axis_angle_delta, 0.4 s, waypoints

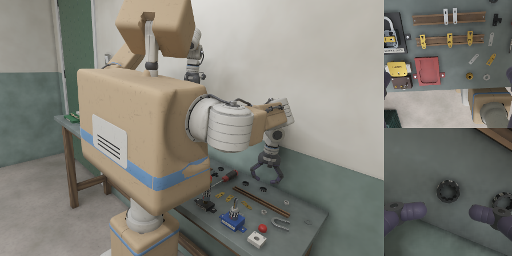R 508 -184 39, 0 0 -100, -44 90 0, 42, tips 0 -30 131, 0 29 130. L 400 206 327, 0 0 -100, 0 -100 0, 126, tips 0 75 146, 0 -74 147. Base. Camera -387 -553 569, 69 65 -32, 70 -71 7

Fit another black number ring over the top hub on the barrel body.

right position: 0.0 0.0 -1.6; rotation: 0.00 0.00 -1.00 37.0; gripper: 4.3; thumb: 0.0 0.0 0.0; index: 0.0 0.1 0.0
left position: 0.0 0.0 0.0
base: 0.1 0.0 0.0
